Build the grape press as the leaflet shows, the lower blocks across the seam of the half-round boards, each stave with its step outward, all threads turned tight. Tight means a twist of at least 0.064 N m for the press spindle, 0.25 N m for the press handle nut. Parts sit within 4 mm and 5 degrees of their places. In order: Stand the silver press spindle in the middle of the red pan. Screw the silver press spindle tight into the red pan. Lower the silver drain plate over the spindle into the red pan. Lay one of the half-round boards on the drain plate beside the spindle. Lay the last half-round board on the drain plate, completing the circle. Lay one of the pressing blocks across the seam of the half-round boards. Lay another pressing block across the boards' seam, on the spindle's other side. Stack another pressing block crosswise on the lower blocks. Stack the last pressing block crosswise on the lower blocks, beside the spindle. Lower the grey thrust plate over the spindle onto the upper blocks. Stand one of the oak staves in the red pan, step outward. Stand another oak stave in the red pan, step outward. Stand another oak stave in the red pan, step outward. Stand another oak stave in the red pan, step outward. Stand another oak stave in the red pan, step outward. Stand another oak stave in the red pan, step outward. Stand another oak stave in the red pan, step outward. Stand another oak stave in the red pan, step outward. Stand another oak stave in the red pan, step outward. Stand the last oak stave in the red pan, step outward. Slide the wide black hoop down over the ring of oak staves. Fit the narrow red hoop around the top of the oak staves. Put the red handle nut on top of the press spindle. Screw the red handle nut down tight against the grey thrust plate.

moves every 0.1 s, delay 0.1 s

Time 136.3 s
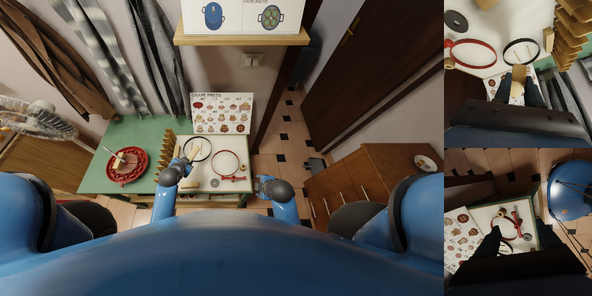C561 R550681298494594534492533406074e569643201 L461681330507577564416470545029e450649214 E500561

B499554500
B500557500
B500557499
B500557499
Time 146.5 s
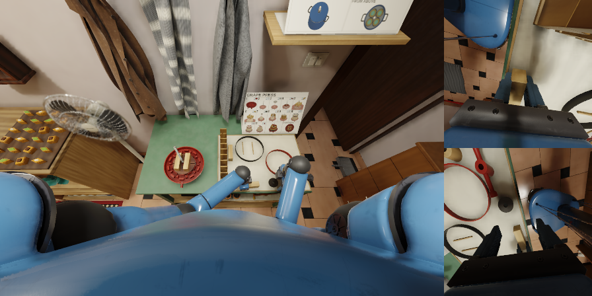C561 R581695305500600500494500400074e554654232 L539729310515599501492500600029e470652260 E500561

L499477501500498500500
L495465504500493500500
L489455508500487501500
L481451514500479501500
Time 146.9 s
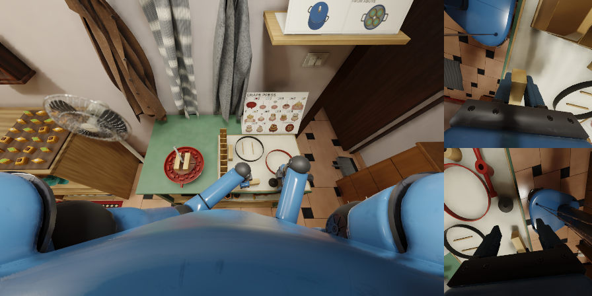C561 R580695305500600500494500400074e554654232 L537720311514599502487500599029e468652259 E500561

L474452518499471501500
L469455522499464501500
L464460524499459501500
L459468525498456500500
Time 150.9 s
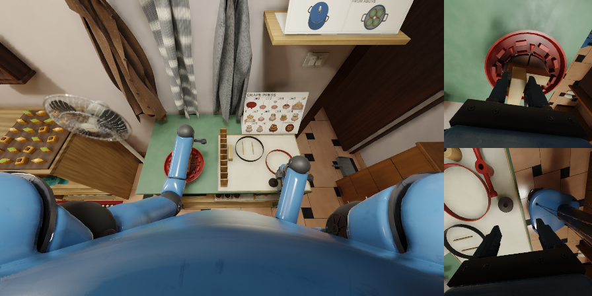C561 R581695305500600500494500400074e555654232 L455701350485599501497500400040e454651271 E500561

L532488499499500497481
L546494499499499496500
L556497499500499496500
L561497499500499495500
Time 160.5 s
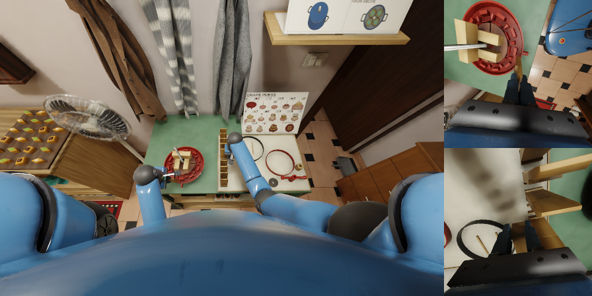C561 R521712352500600508400500501029e549650273 L434687306499598520501520402007e459650219 E500561

R500448486501494496500 L451515498487500500500
R491450480502487494500 L457516499491500500500
R474463476501475495500 L469513499494500500500
R457479476498463497500 L481509500496500500500
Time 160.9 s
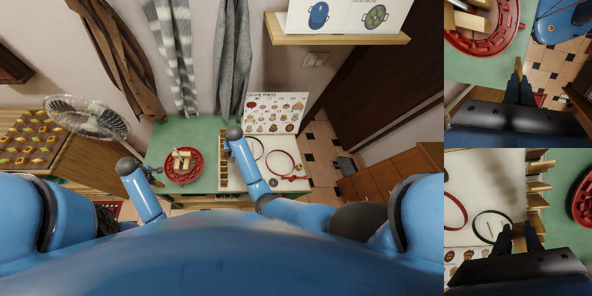C561 R519690345505599511401506486029e549651268 L414694305500600503501503400007e457654237 E500561

R447493478496455499500 L491504500
R443503480494452501500
R443509478494452501500 L500500501
R444510477494453501500
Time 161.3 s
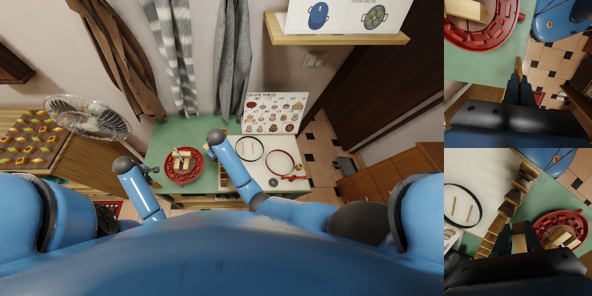C561 R496688335500600506433504426029e543650269 L410695305500600500501500400007e455655241 E500561

R443511483496459502500
R442512491498466503500
R445513501500475504500
R451513510501483504500
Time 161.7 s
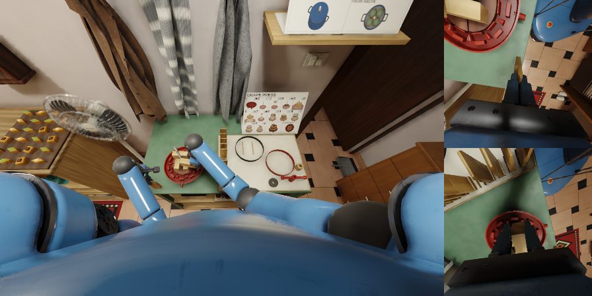C561 R474692329497600500479499402029e532646273 L410695306500600500501500400007e455655241 E500561

R466512513501490503500
R481510511501496502500
R492506506
R498501502501499501500
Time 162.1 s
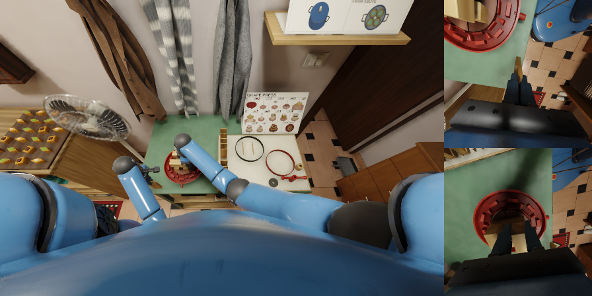C561 R459698334494600500497499400029e522639280 L411696305500600500501500400007e455655241 E500561

hold
hold
R500504503
R500508505500501501500
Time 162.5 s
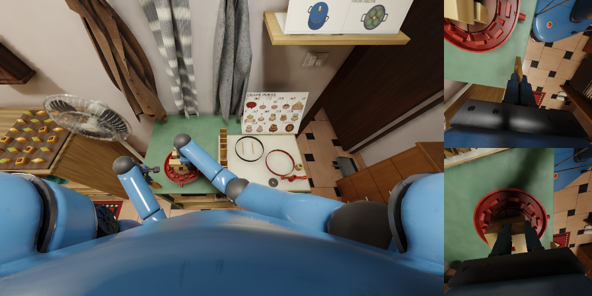C561 R458698335493600500497500400029e521639280 L410695306500600500501500400007e454655241 E500561

R500509505
R500508503
R500505501
L500499499
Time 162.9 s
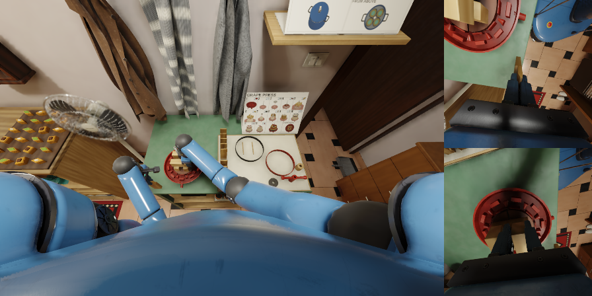C561 R458703336492600500497500400029e521638281 L410695305500600500501500400007e455655241 E500561

hold
hold
R500501500499500500511
hold
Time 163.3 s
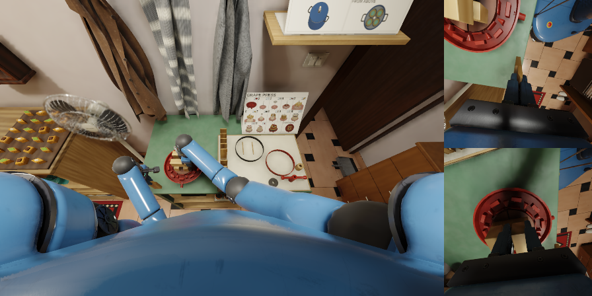C561 R458703336492600500496500400029e521638281 L410695305500600500501500400007e455655241 E500561

hold
hold
R500498500
R501489499
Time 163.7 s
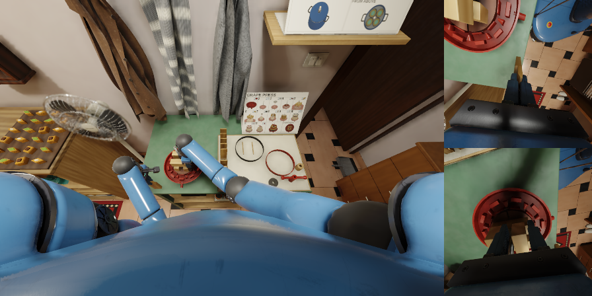C561 R458703336492600500496499400040e521638282 L410695305500600500501500400007e455655241 E500561

R504481498500500499500
R517483496500500498500
R532489493499501496530
R547493490498502495500
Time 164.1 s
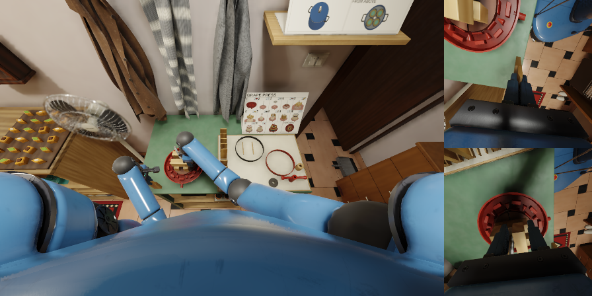C561 R464696335494600500496500400040e523640280 L410695305500600500501500400007e455655241 E500561

R557494488499503494500
R561496487500503493500
R563498487500503493500
R563500488501503493500
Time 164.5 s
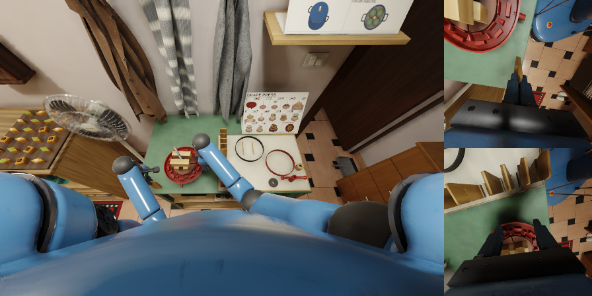C561 R488694330503600499492499400069e536647272 L410695305500600500501500400007e454655241 E500561

R563501489501503493500
R564504489501504492500
R564508490501504492500
R563513490499504491500
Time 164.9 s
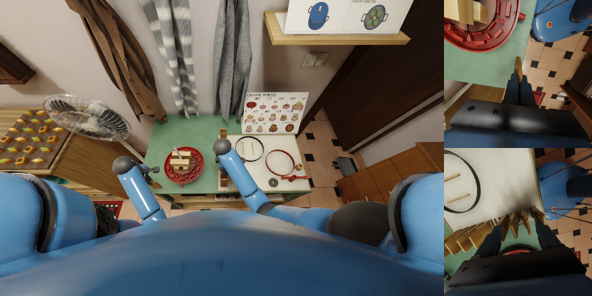C561 R516695325513599500487502401070e549653260 L410695305500600500501500400007e455655241 E500561

R562516490497505490500
R561519491496505489500
R560521492496505488500
R560522492496506487500
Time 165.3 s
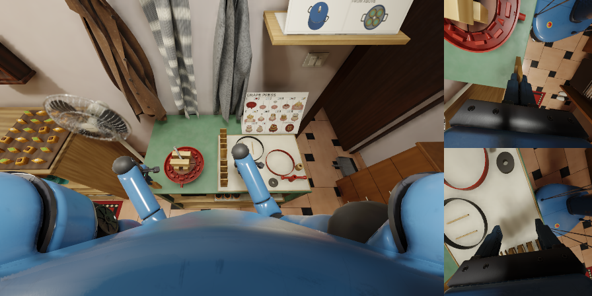C561 R540701322525597496481500402070e556654251 L410695305500600500501500400007e454655241 E500561

R561522491495506487500
R561522491496505488500
R559522492497505489500
R556523492498504489500
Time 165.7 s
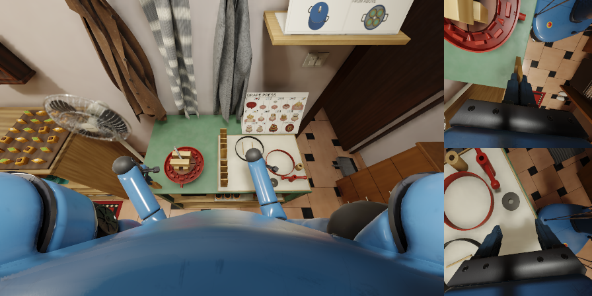C561 R569712317542589485471498404070e559655248 L410695305500600500501500400007e455655241 E500561

R550524493499503490500
R535522495499502493500
R519517498500501496500
R508510499500501497500
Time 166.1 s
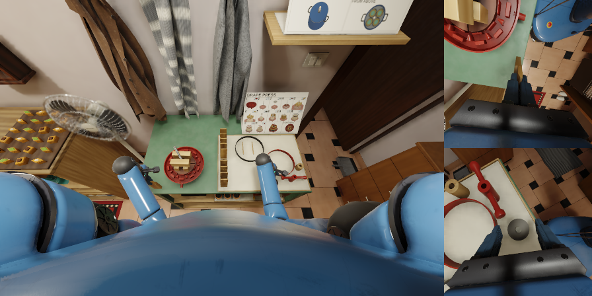C561 R587722315551584481467499406070e559655248 L410695305500600500501500400007e454655241 E500561

hold
hold
hold
R501500500
R501502500
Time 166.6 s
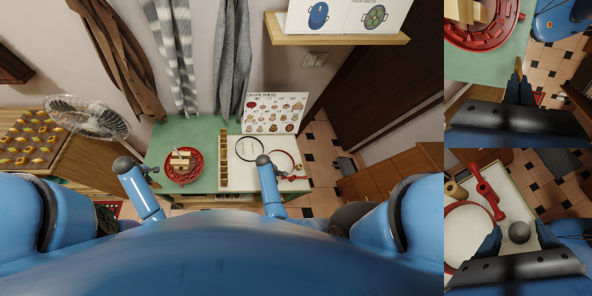C561 R589723315553583481466500406070e559655249 L410695305500600500501500400007e455655241 E500561

R501509500
R501517501501499501500
R501519501
R501517500500500500500
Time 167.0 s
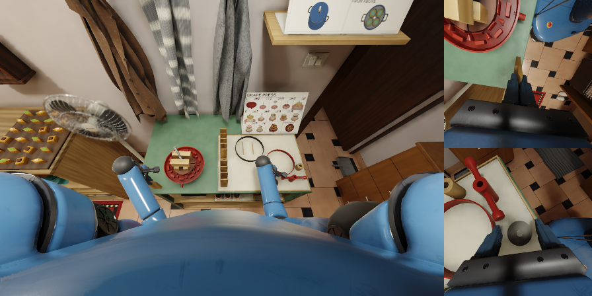C561 R589726315553583481466500406070e559655250 L410695305500600500501500400007e455655241 E500561

R500510500
hold
R500500500
R500500500500500500475
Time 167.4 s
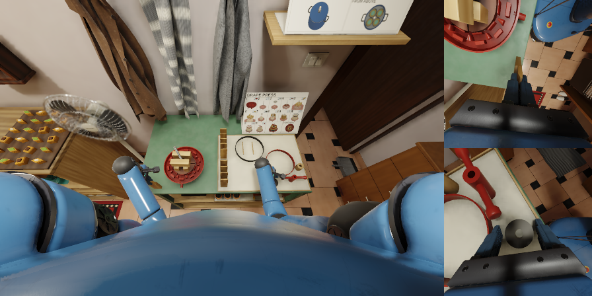C561 R589732315553583481467500406070e559655251 L410695305500600500501500400007e455655241 E500561

hold
hold
hold
hold
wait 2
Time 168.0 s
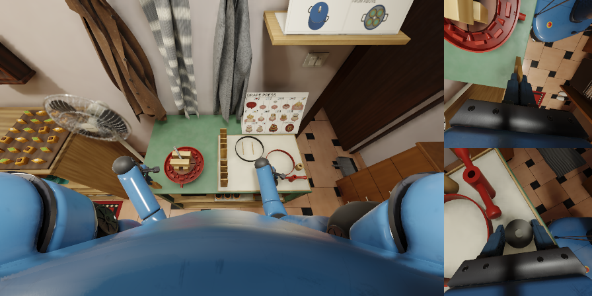C561 R589732315553583481467500406056e559655251 L410695305500600500501500400007e455655241 E500561

hold
R500489499
R497478500501501501500
R485470502505507502500
R472466504509514503500
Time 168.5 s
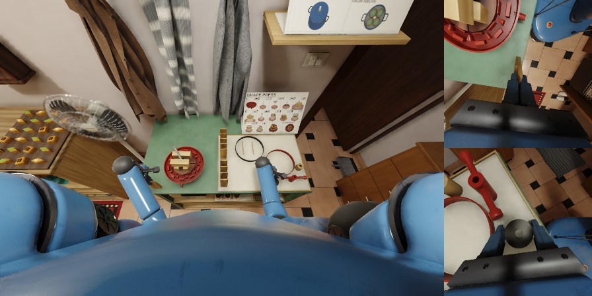C561 R589728315552584482466501406055e559655249 L410695305500600500501500400007e454655241 E500561

R458467506512521506500
R448470508514526508500
R444473510515528508500
R443476510514530509500
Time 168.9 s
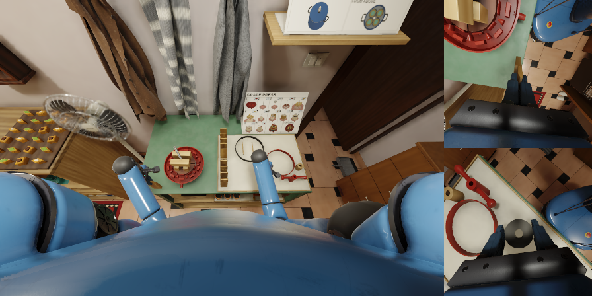C561 R574715317542589484444511418055e559655248 L410695305500600500501500400007e455655241 E500561

R442477510513531510500
R441476510512532511500
R440476511511532512500
R441476510509532512500
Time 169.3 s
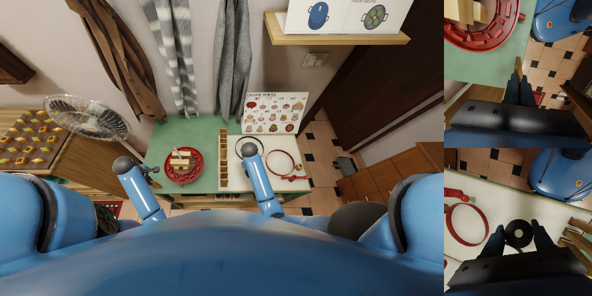C561 R546703322520597490409515460055e557654252 L410695305500600500501500400007e455655241 E500561

R441474510507533512500
R441473510504533512500
R442472510502532513500
R443471509500531513500
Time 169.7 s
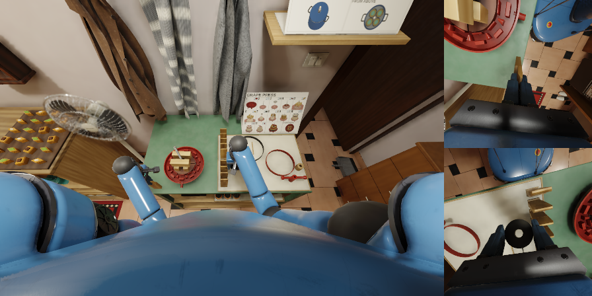C561 R520692326500600496400500509055e553654258 L410695305500600500501500400007e455655241 E500561

R443470508497531512500
R442470508495531512500
R442470509493531512500
R442471510492531512500
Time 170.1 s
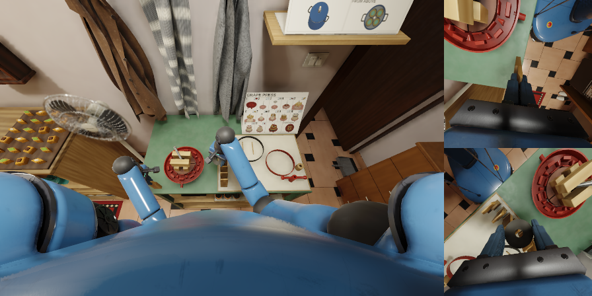C561 R495680330480598498417485554055e546651267 L410695305500600500501500400007e455655241 E500561

R442473511491530512500
R442475513490530512500
R442478515489530512500
R444481516489529512500
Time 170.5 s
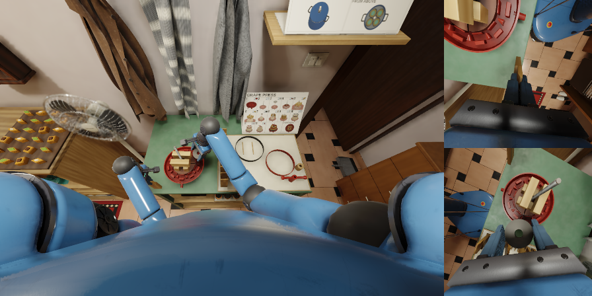C561 R473670334465594497448483583055e536646277 L410695305500600500501500400007e455655241 E500561

R449485516489526511500
R455489515490523510500
R466496511492517508500
R477501508495511505500
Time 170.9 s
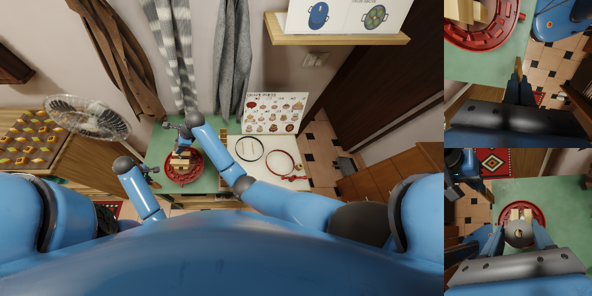C561 R448663341448586500492495600055e527639284 L410695305500600500501500400007e455655241 E500561

R489501504497506503500
hold
R500499500
hold
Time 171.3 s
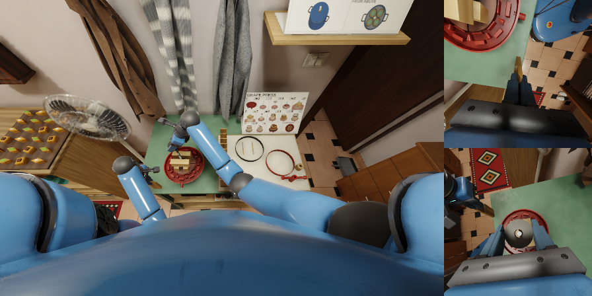C561 R442663343444583501503500600055e525638285 L410695305500600500501500400007e455655241 E500561

R500500500
R500503500
R500507499501501499500
R501510499
